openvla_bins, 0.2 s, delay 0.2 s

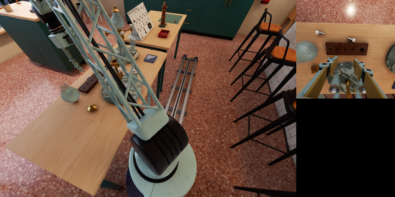R -470 -243 900, 25 66 71, 46 -73 51, 62. Base. Camera 727, 0 -62 -78

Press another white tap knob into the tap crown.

115 130 155 133 125 144 90 128 128 128
